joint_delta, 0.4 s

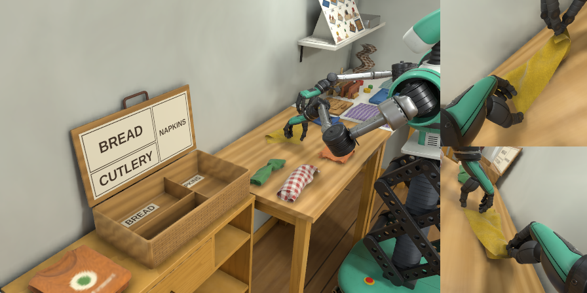R joints 65 45 -71 75 111 -36 -51, 618 -138 877, 19 26 -95, 53 78 32, 0, tips 16 43 124, 24 49 125, 4 50 127, -13 47 122, -28 49 109. L joints 54 28 -66 95 20 -73 61, 551 47 833, 4 0 -100, -100 2 -4, 41, tips 15 -19 125, 21 -74 126, 4 -74 126, -13 -75 122, -28 -77 109. Torso joints 271. Base. Camera -218 1688 1712, 53 -71 -46, -80 -59 0

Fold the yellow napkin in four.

R500500500499500500499500t502520490i496488495m501491495r500500500l500500500 L493477488476468470569499t500500500i500499500m500500500r500500500l501501499 B500500500
